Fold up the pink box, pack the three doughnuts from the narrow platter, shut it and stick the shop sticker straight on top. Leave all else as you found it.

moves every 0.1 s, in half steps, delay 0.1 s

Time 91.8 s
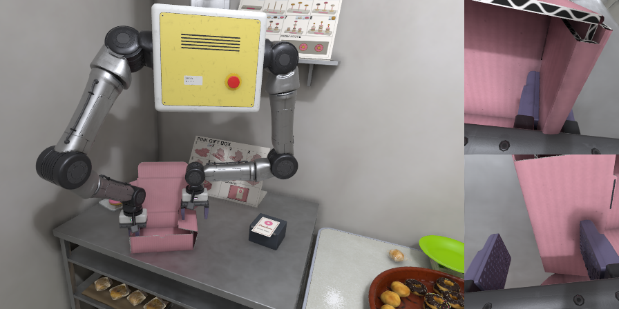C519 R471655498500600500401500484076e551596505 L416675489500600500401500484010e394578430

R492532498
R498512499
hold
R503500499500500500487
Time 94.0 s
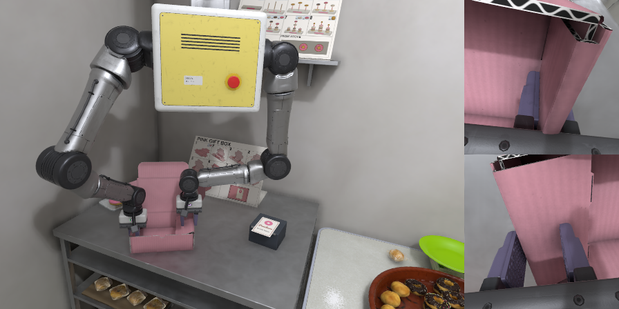C519 R467663497500600500401500484038e546596505 L416675489500600500401500484010e394578430

R510560504
R507540500499500502487
R507516500
R503506499
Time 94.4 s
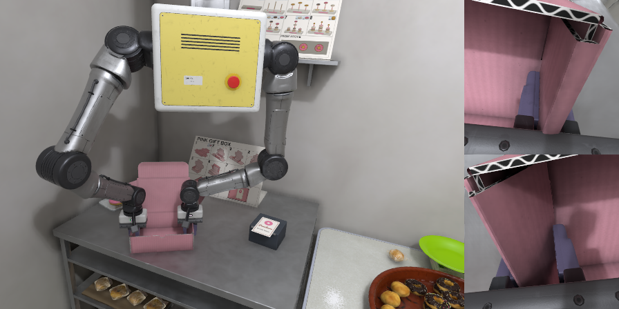C519 R468673498500600500401500483024e544596504 L416675489500600500401500484010e394578430

R500504500500500500492
hold
hold
R498502499499498502491
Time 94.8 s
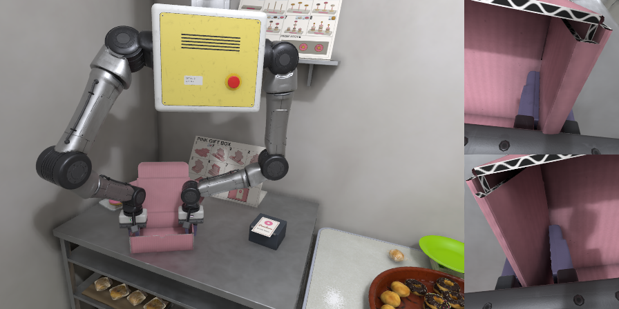C519 R469674498500600500401500484019e544596504 L416675489499600500401499484010e394578430

R503502499499498502491
R504502500500498500491
R509500501500500500492
R509500501500500500493
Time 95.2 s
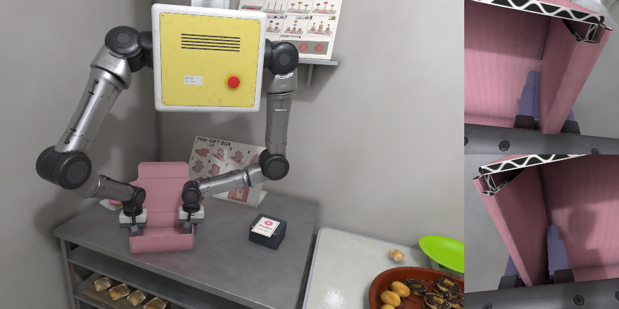C519 R469674498500600500401500483015e545596504 L416675489499600500401499484010e394578430

R509500501
hold
hold
hold
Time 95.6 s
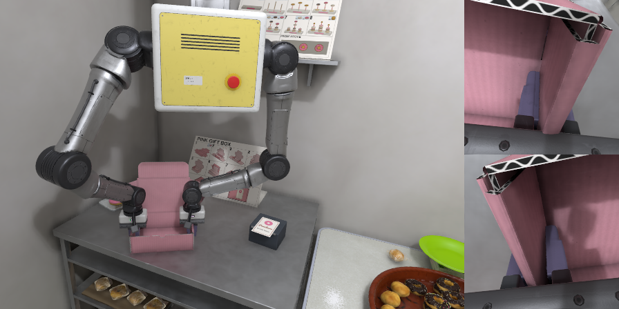C519 R470674498499600500401499484012e545596504 L416675489500600500401500484010e394578430

hold
R507500500498498499490
hold
R504500500500500500495
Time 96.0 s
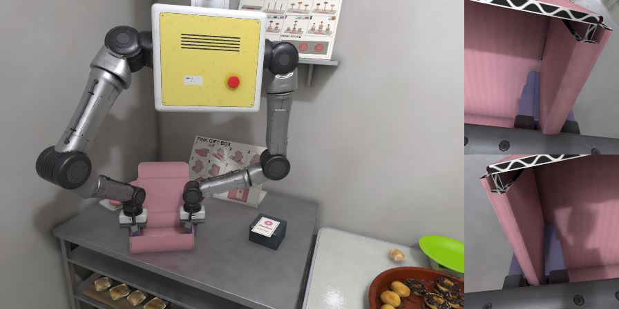C519 R470674498500600500401500484009e546596504 L416675489500600500401500484010e394578430

R503498499500500500495
hold
R503498499
R503500499
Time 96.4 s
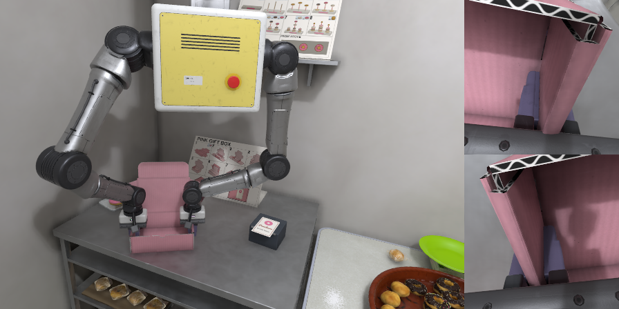C519 R470674498500600500401500484009e545596504 L416675489500600500401500484010e394578430

R503506499e499500509
R503510499
R503514499
R503518499500498500510
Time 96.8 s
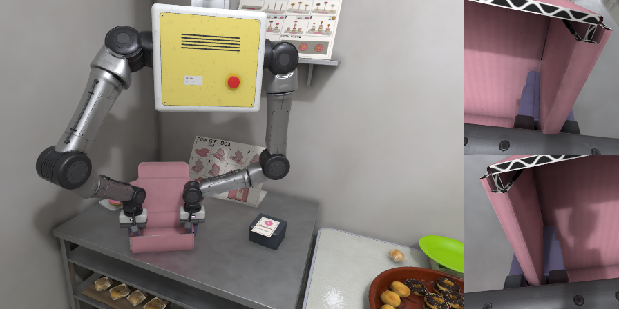C519 R470674498500600500401500484009e545596505 L416675489500600500401500484010e394578430

R503518499500498500503
R503518499500500500504
hold
hold
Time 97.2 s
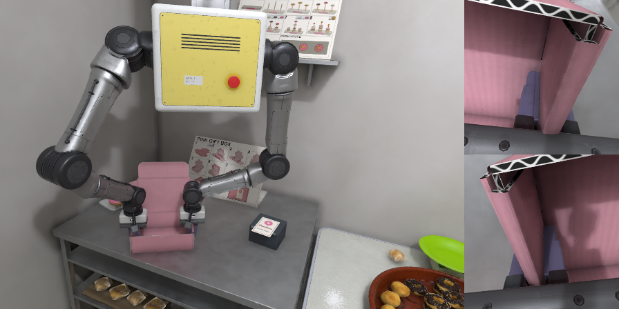C519 R470674498500600500401500484009e545596505 L416675489500600500401500484010e394578430

hold
R504512500
R504516500
R504520500
hold
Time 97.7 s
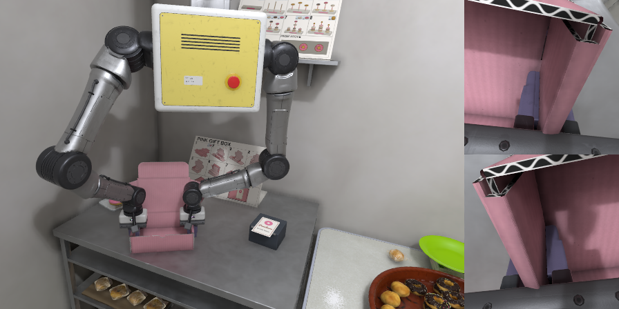C519 R470675498499600500401499484013e545596505 L416675489500600500401500484010e394578430

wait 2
R507514500501500498487
R507510500501500498495
R507506500
R504502500499500497495
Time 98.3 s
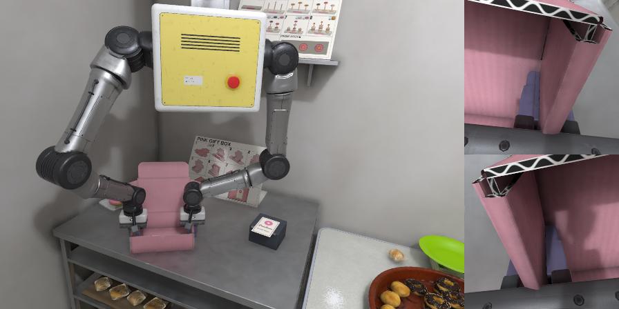C519 R470675498499600500401499483011e545596505 L416675489500600500401500484010e394578430

R503496499501500498495
R503494499500498500495
R503494499500498504495
R503494499499498509500
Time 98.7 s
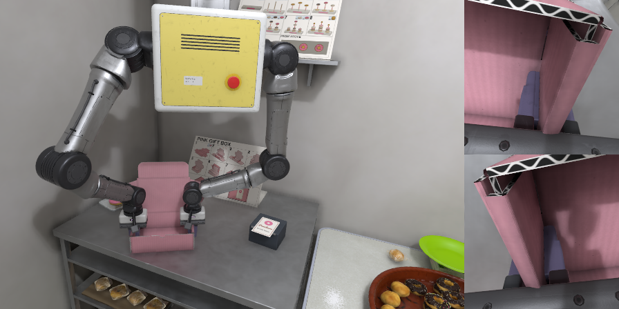C519 R470675498500600500401500484009e545597505 L416675489500600500401500484010e394578430

R503496499499500513500
R500496500498498515500
R500496500499498506500
R497496501499498497500
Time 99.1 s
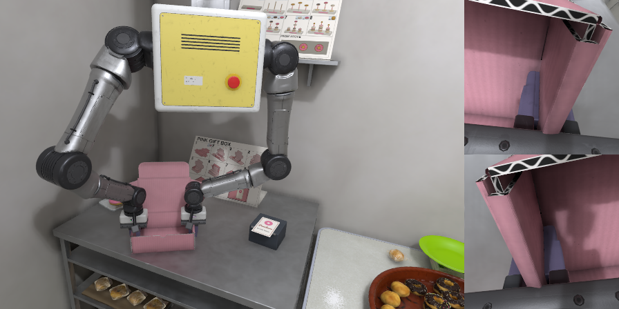C519 R471675498498600500401498484009e547596505 L416675489501600500401501484010e394578430

R498500499500500496500
R498506499
R498510499
R498510499500500500510
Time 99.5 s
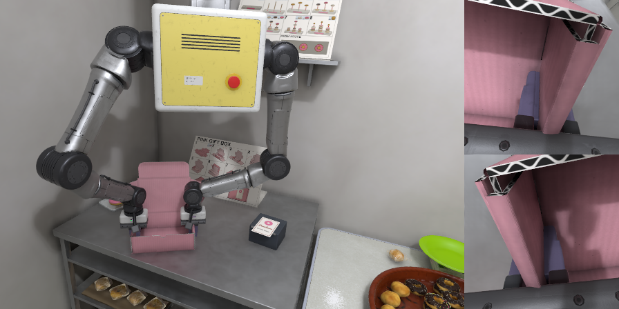C519 R471675498500600500401500484009e546596504 L416675489500600500401500484010e394578430

R498510499500500500503
R498510499500500500504
hold
hold
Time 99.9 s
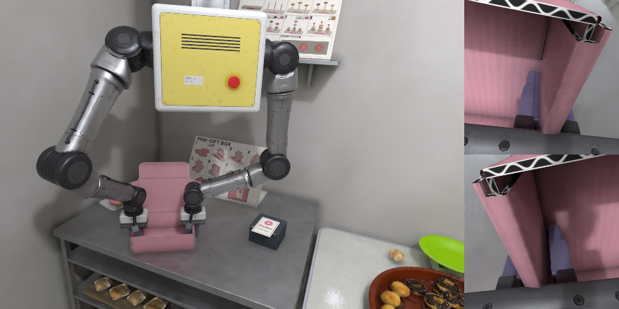C519 R471675498499600500401499484019e545596504 L416675489500600500401500484010e394578430

R500508500
hold
R500514500
R500518500
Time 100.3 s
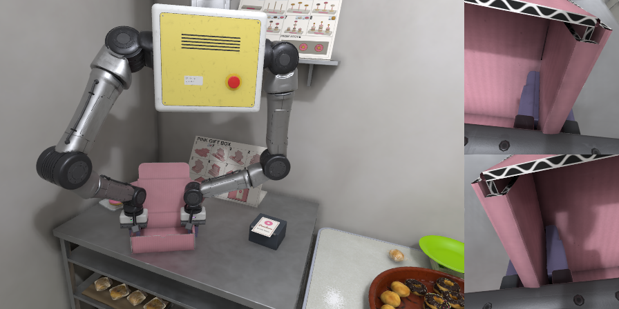C519 R470675498499600500401499484013e545596504 L416675489500600500401500484010e394578430

R500518500
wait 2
R503514499499500497494
R504512498499500497496 L498506499
R504508498499502497500 L500504500500502500500
R505506496499502497496
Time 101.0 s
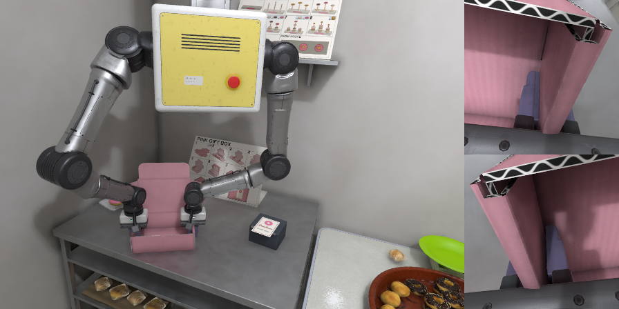C519 R471675498499600500401499484010e546597504 L416675489500600500401500484010e394578430

R505502496 L502502501
R507500497500502500500 L503500502499504502500
R513500506500504500500 L509500515e497506517
R516502519500506500500 L513500532500506500500e499514525
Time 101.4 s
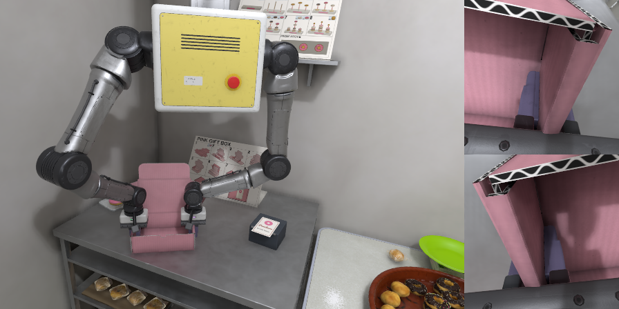C519 R471675498500600500401500485010e546597504 L417675489500600500401500485010e394578430

R524502538500508500500e520496521 L519500554500508500500
R529502548500510500500e526494527 L525502567500510500500
R535502554500512500500 L531502575500512500500
R533502553500512500500 L530502577500512500500
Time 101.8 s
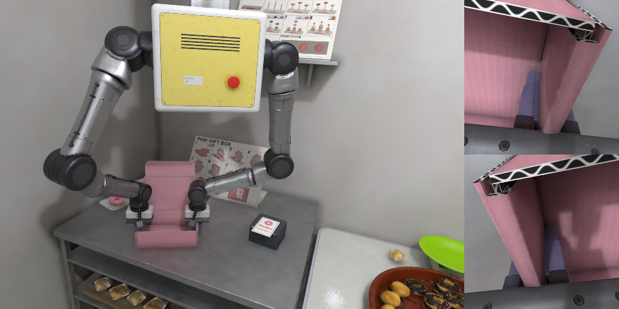C519 R475675504499600500400499490009e550596507 L420675499500600500400500490010e395582437

R532502552500512500500 L530500574500512500500
R532502552500512500500 L530500574500512500500
R533502553500512500500 L531500575500512500500
R532502552500510500500 L529502572500510500500
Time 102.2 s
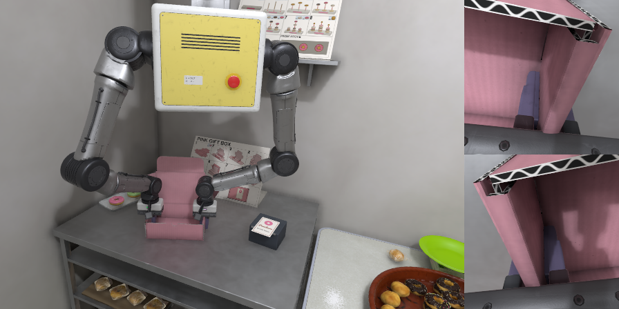C519 R482675515499600500400499499009e556594511 L427675514500600500400500499010e399589449

R525502543500508500500 L525502560500508500500
R519502530500506500503 L518500544500506500503
R509500515 L508500521500504500500
R504500505500502500511 L503500507500502500511
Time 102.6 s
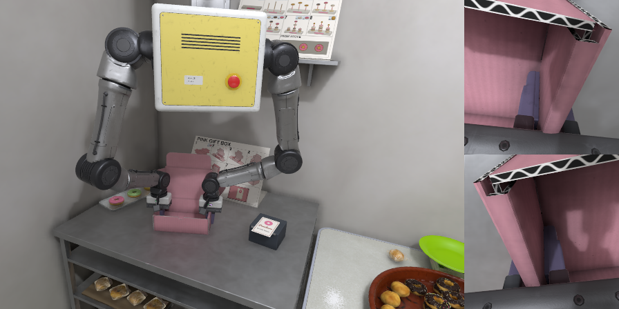C519 R487675524499600500400499506009e560593514 L432675527500600500400500506010e403593460

hold
L498498499
hold
R500496500500498500509 L498498499500500500509
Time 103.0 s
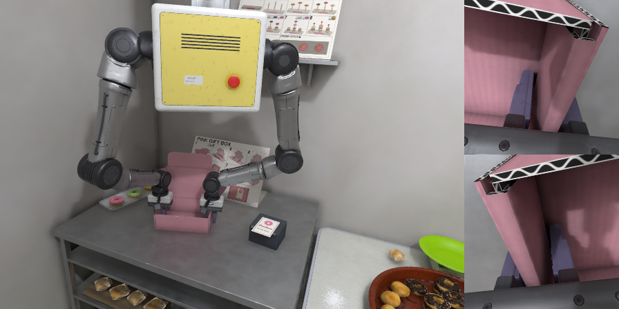C519 R487675525499600500400499507020e560593514 L432675528500600500400500506021e403593461

R500476500e508496510 L498478499
R498454499500500500511e517494510 L500454500500500500511
R498436499e523494509 L502436501
R498430499500500500512e522494506 L503430499500500500512
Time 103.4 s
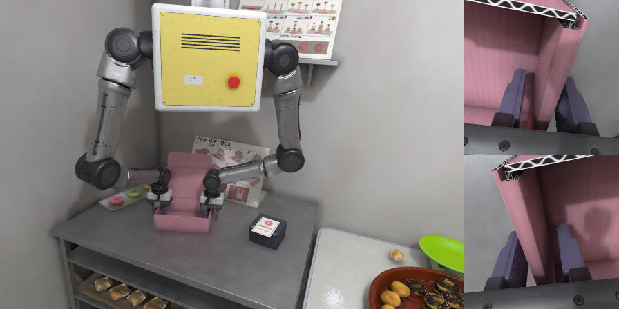C519 R487670525500600500400500506038e562592515 L432670528500600500400500507038e401592459

R500426500e519492507 L501426498
R500430500e516492508 L500430500
R500456500 L500456500
hold
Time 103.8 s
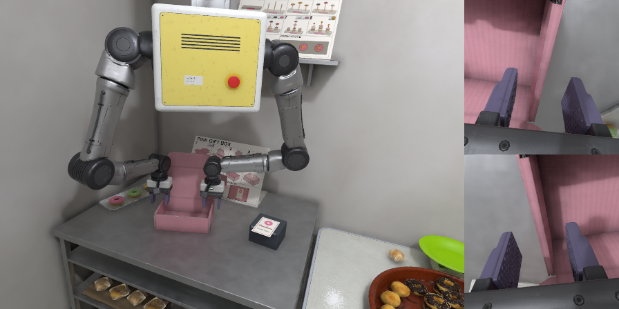C519 R487656524499600500400499506050e567590517 L432656528500600500400500507050e398590456

hold
L500500500
R500500500
hold
R498500499 L499500502
R497500501 L500500504
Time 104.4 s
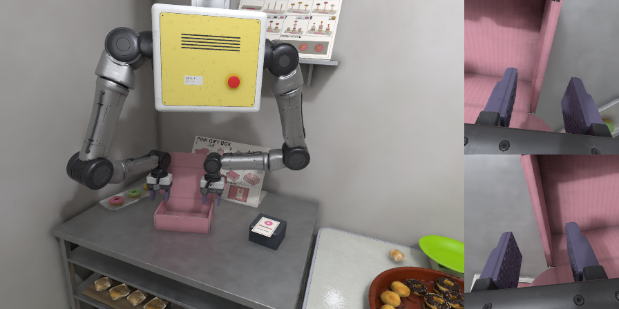C519 R487653524500600500400500506050e567590517 L432654528500600500400500507050e398590455

hold
hold
hold
R518496494500472500507 L451500503502492501510
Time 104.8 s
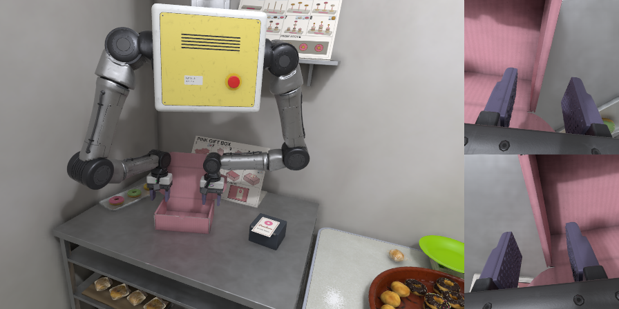C519 R487653525500600500400500506050e567590517 L432653528500600500400500507050e398590456

R534492490500442500515 L402500511504484500520
R541490490500426500500 L372500513504480500500
R540488489500426500522 L376500518504478500530
R544488489500426500500e535470547 L388502534506476501500
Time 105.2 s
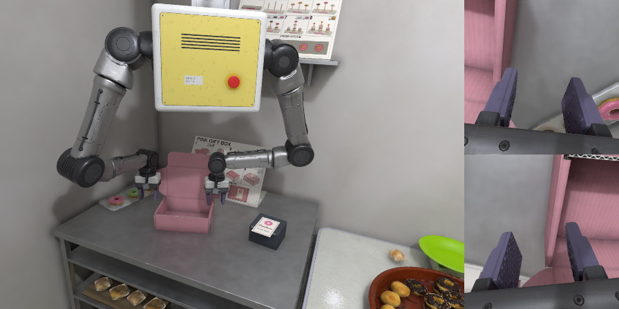C519 R492652523499600500404499474051e572587522 L416654530500600502400500498055e390587454

R544490489500426500519e532468548 L402500557506476501500
R543490491501426498500e530468544 L439500589506476501500
R541490490498428499508e528470538 L473500610506478501500
R544490489498428499500e526470537 L499502621506478501500
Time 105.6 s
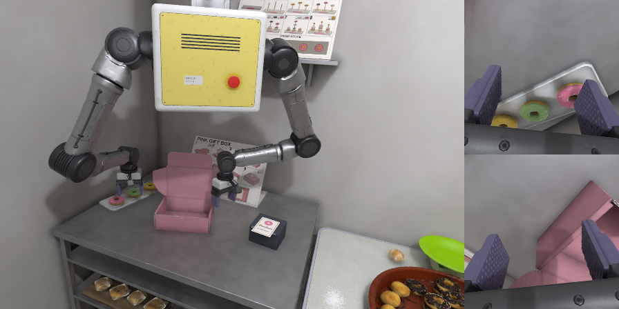C519 R501650521499600500430500429080e579581531 L396654540498600506402499481080e384586460

R543488491500428500508e525468536 L500508622506480501500
R540488489500426500500e523466535 L485532601503484502500
R540490489500430500500e520468533 L471556574503488502500
R526494492500456500500 L477546538
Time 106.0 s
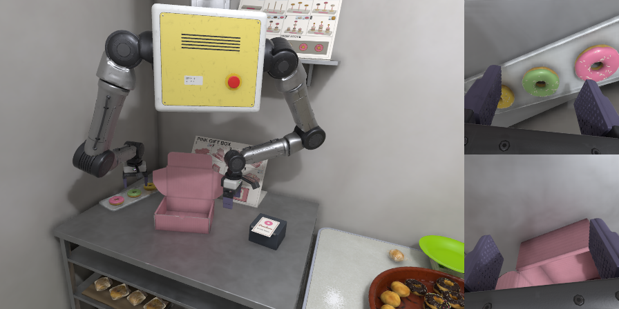C519 R509647519500600500475500403094e584574539 L395656564497600509405500467080e391591481

L491520511
hold
L499502497500500500500
R500500500500500500500
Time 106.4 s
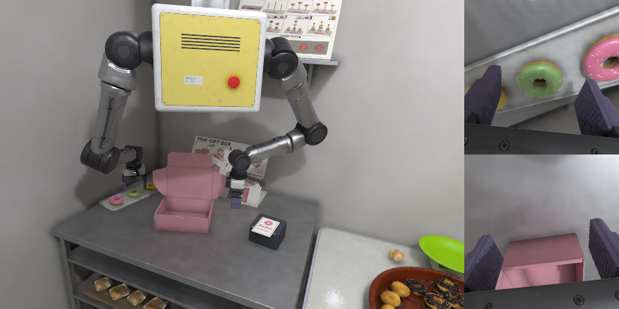C519 R513647518500600500494500400094e586572541 L392662569496599510406499465080e392591487

hold
L499502502500496500500
L493508512500472500500
L488516528500446500500
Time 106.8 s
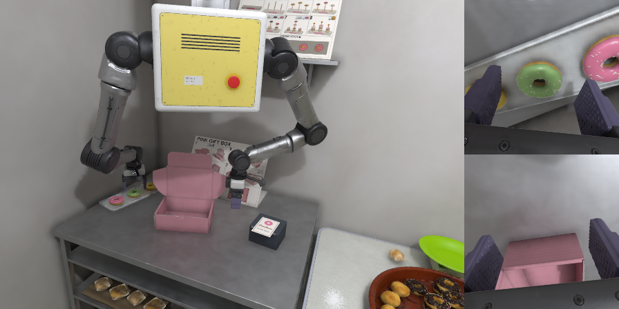C519 R513647518500600500494500400094e586572541 L391663569496599510407500464080e392591487

L484520537500432500500
L484522537500432500500
L485530528500444500500
L490540520502458501500
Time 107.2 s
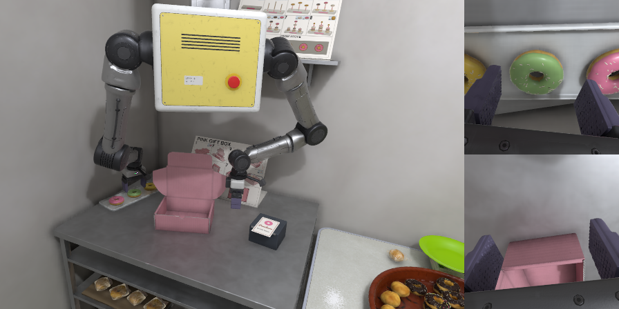C519 R513647518500600500494500400094e586572541 L388666575493599507430500429080e400592496

L496546510502478501500
L499546502500492500489
L498530499
hold
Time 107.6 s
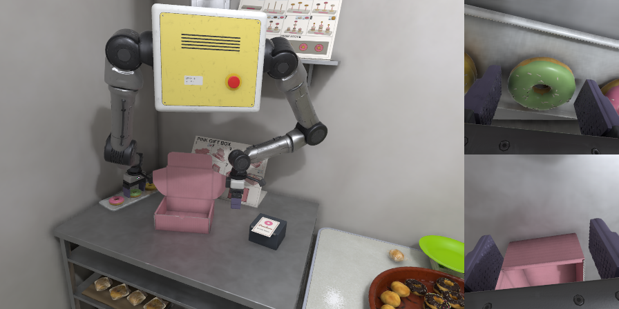C519 R513647518500600500494500400094e586572541 L387675578491599506445500417080e404591504

hold
hold
hold
L500500500500500500490
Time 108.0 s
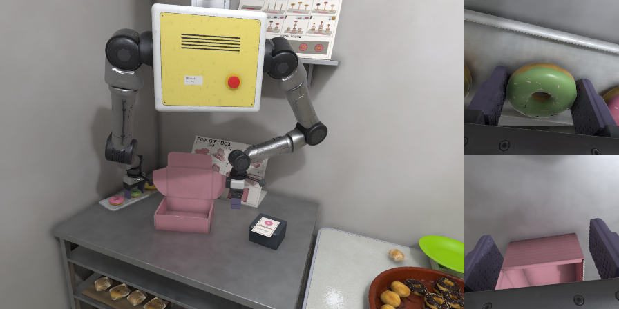C519 R513647518500600500494500400094e586572541 L387677578491599506445500417070e404591505

hold
L500500500500500500497
hold
hold
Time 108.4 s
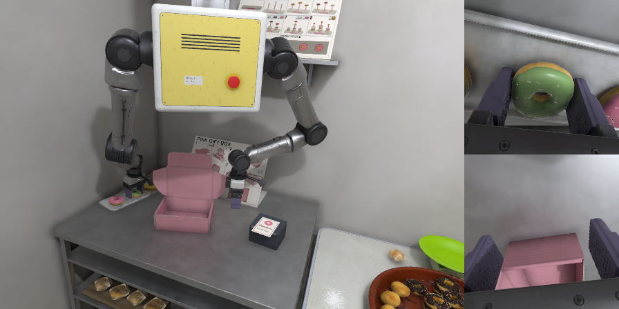C519 R513647518500600500494500400094e586572541 L387677578491599506445500417059e404591505

hold
L500458500
L501416498
L498394485500504500500
L497404463500508500500e472508427
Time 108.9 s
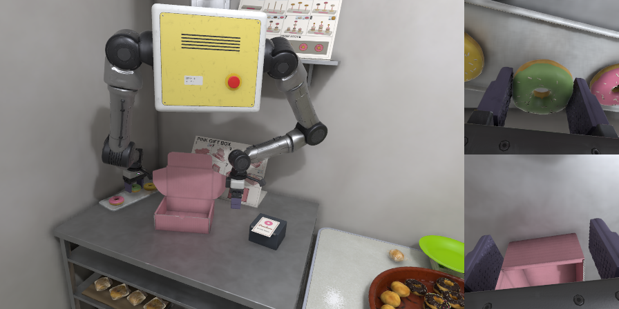C519 R513647518500600500494500400094e586572541 L387666577491599506445500417059e403592500

L496434422499518502500
L493466385499528502500
L492490364498534499500
L493498362498534499500
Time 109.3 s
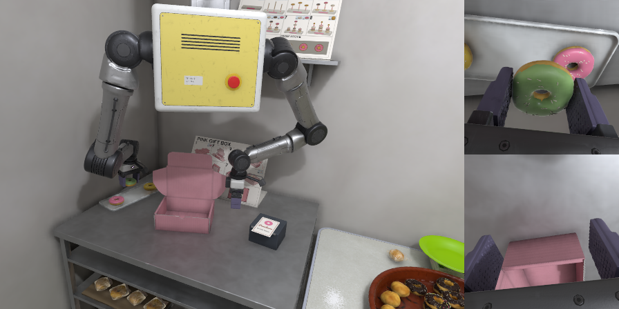C519 R513647518500600500494500400094e586572541 L387654560492599507433500426059e397593481

L510500368500538500500
L538500380500540500500
L579502420498542499500
L615502462498540499500
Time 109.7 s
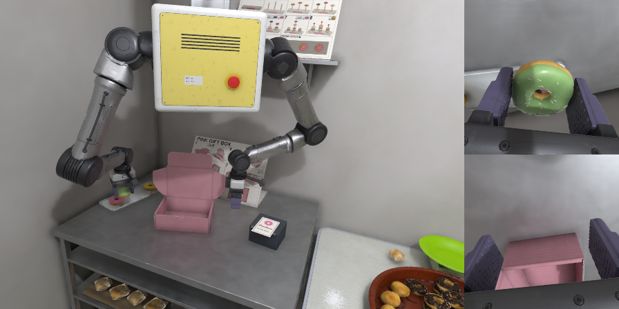C519 R513647518500600500494500400094e586572541 L391654535494599509416499446059e391588454

L635502493500536500500
L639504498500534500500
L638502500500534500500
L637502502498534499500
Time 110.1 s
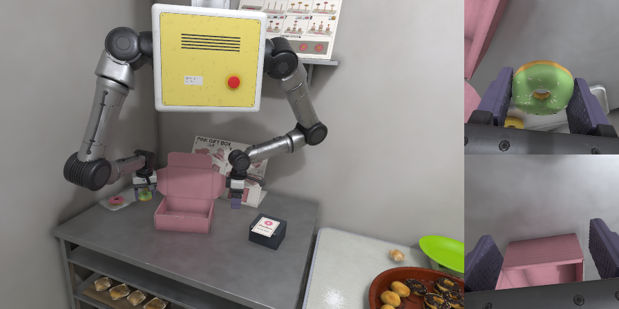C519 R513647518500600500494500400094e586572541 L418654533496599510405499470059e398589451

L637502502499534497500e549518527
L637502502501534498500
L635500501500534500500
L628500501500532500500
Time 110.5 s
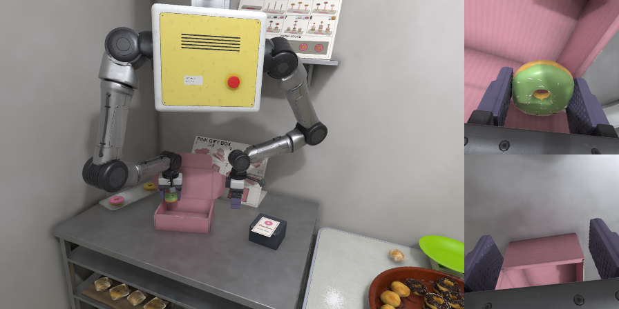C519 R513647518500600500494500400094e586572541 L446655533499599511400500494059e409593456

L583500502500520500500
hold
hold
hold
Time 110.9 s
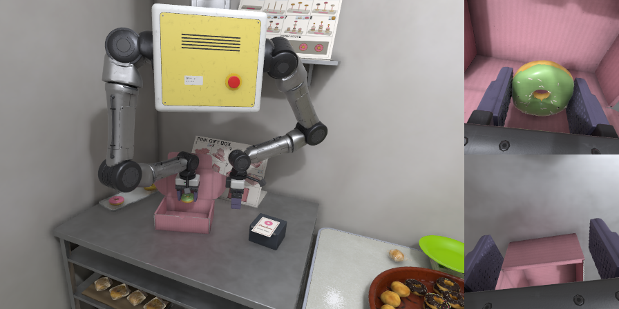C519 R513647518500600500494500400094e586572541 L460655534500599510400499506059e418595460

L500500500
hold
L501520498
L501554498500502500500
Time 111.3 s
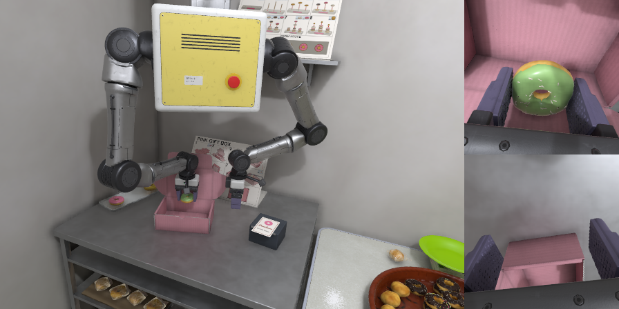C519 R513647518500600500494500400094e586572541 L460655534500599510400500505059e418595460

L501580498
L499584497
L501572498
L501556498
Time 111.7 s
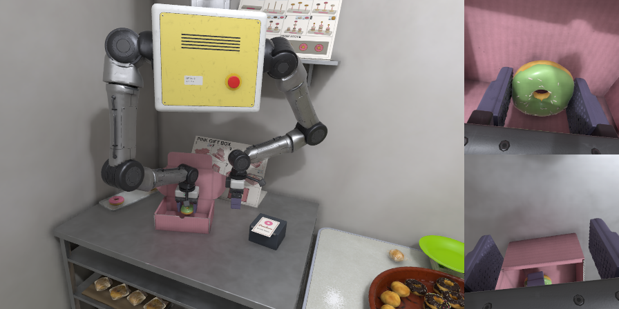C519 R513647518500600500494500400094e586572541 L460672533500599510400499506059e420596464

L500536500500500500516
hold
hold
L500500500
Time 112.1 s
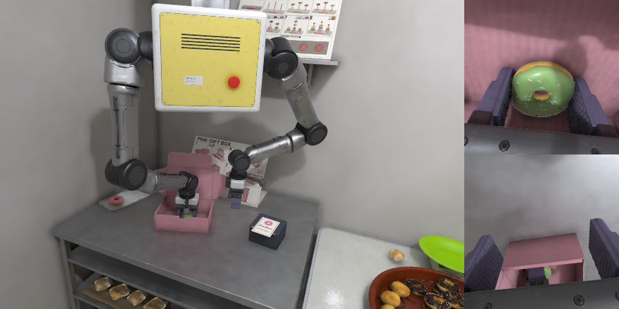C519 R513647518500600500494500400094e586572541 L460677533500599510400499506060e421596466

hold
hold
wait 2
L500462500
L500420500
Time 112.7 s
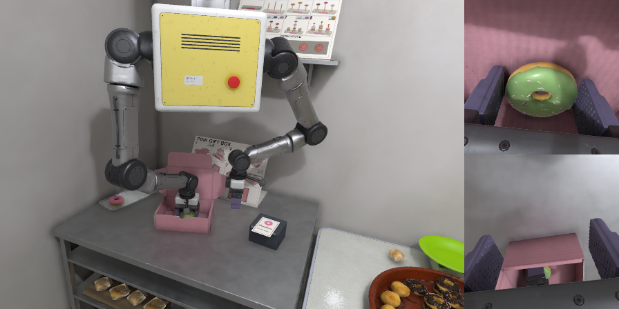C519 R513647518500600500494500400094e586572541 L460677533500599510400499506075e421596466

L496390500e473494472
L484388500
L442420502500496500500
L398464501500492500500
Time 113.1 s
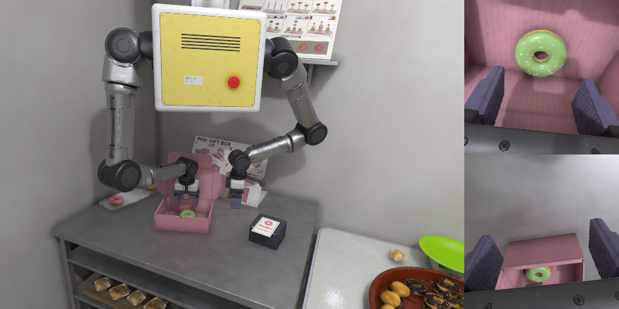C519 R513647518500600500494500400094e586572541 L459658533500599511400499506075e416595461

L369492500500490500500
L365500502500490500506
L370502502500490500500
L370502502500490500503
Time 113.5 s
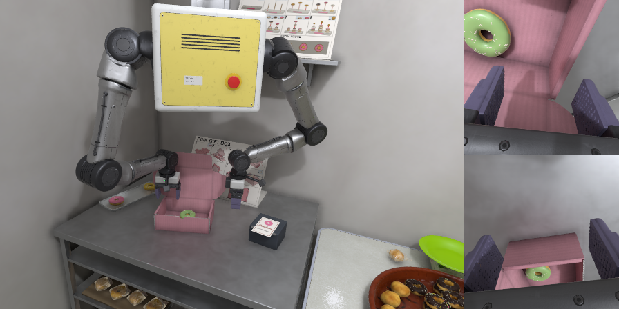C519 R513647518500600500494500400094e586572541 L433653533500599511400500499075e398590455

L368500501500492500500
L368500501500492500500
L370502502499490502500
L370504502499490502500
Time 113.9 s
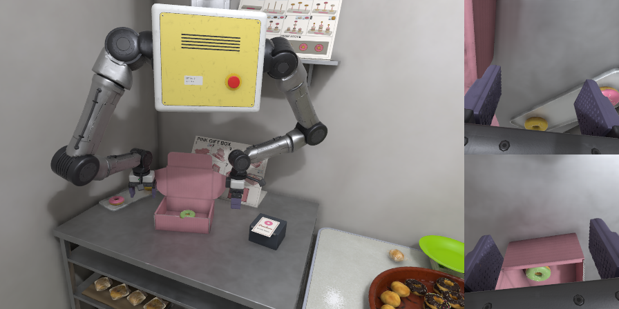C519 R513647518500600500494500400094e586572541 L409653533500599511400500494081e386585453

L371502504500490500500
L373500509500490500503
L388500537500488500500
L414500572500488500500
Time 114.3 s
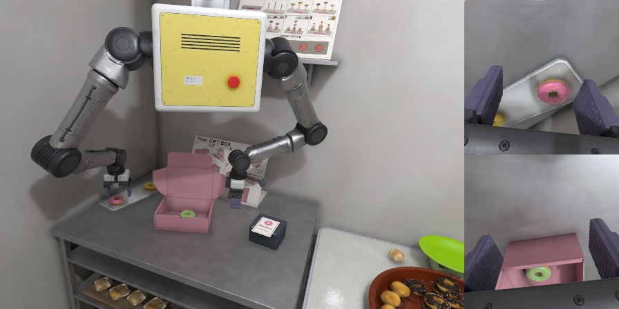C519 R513647518500600500494500400094e586572541 L383654534499599510401500487078e374579453

L456500607502488501500
L494500621500490500500
L530502624500490500500
L553504617499490502500
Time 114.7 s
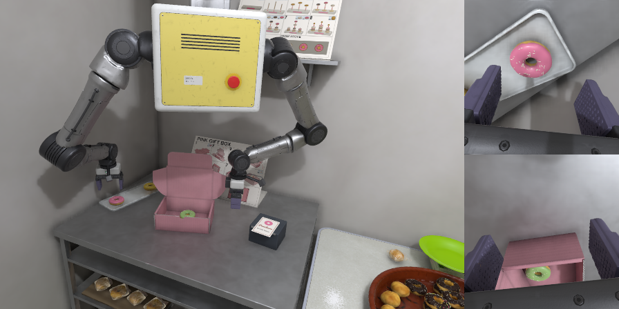C519 R513647518500600500494500400094e586572541 L372654556498599510402500478081e375583476

L578506599499490502500
L597506583502490501500
L610508569502490501500
L609512564500490500500
